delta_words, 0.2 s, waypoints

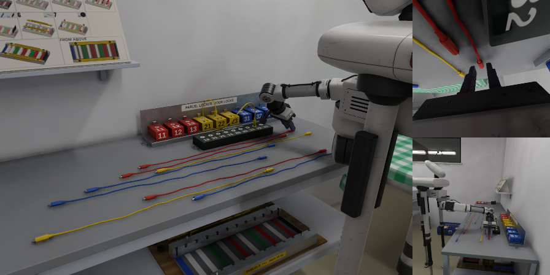R 375 484 1382, 54 77 33, -53 0 85, 24. Base. Camera 511, 0 36 93, 100 0 0

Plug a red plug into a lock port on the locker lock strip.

R right 4 down 9 away 2 tipright 1 close 24 B500500500
